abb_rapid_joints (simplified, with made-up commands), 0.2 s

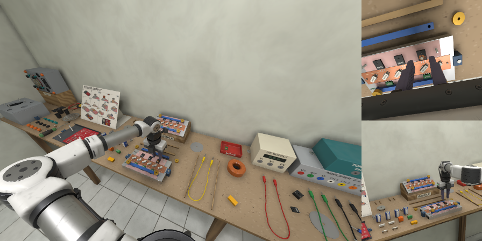R joints -54 99 98 111 84 80 -19, 703 -4 77, 0 0 -100, -60 -80 0, 30. Torso joints 611. Base. Camera 255 -22 638, 78 -21 -59, -25 -97 0
MoveAbsJ [-54.4,98.9,97.8,111.4,84.4,79.8,-19.1], v10, fine, tool0;
g_MoveTo 29.8;
Set_torso [610.6];
Set_base [0.0,0.0,0.0];

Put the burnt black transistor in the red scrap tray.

MoveAbsJ [-54.4,98.8,97.8,111.5,84.5,79.7,-19.1], v10, fine, tool0;
Set_base [0.0,0.1,0.0];
